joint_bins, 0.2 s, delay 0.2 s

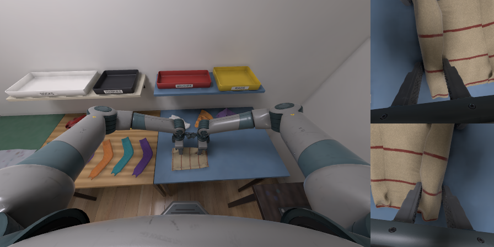R joints 68 24 -112 95 67 -61 -10, 515 -96 16, -2 4 -100, 100 0 -2, 39. L joints 66 17 -107 90 67 -66 -9, 518 28 18, -3 -3 -100, -100 1 3, 40. Torso joints 868. Base. Head 0 52. Camera 132 -1 807, 62 0 -79, 0 -100 0

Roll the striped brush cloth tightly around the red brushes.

128 128 128 127 129 129 127 78 128 128 128 127 129 128 127 79 128 128 128 128 128 128
